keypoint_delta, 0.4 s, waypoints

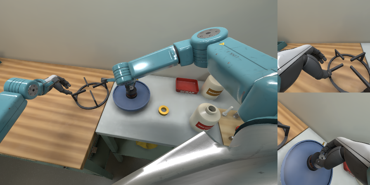R -41 509 430, 1 100 0, 25 0 97, 18, tips 22 30 124, 23 63 125, 6 63 124. L -355 495 408, 37 91 22, 51 0 -86, 37, tips 15 -21 124, 21 -72 125, 4 -73 125. Base. Head -28 52. Camera 607, 0 79 61, 100 0 0

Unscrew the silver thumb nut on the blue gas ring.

R502500499520500516479500482t490509497i500494498m500495499 L501499500497501504502501496t500501500i500500500m500500500 B500500500
